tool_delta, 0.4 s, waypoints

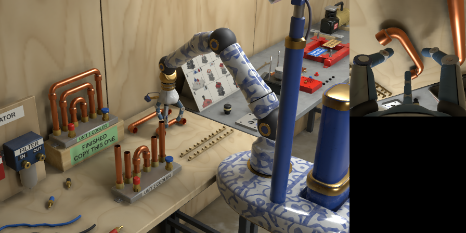R -30 1009 1886, 0 100 1, 18 -1 98, 70, tips 0 -43 146, 36 21 146, -37 22 146. Base. Camera 1053, 0 47 88, 100 0 0

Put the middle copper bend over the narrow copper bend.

R499501528501500498486t500508500i493497500m507496500 B500500500
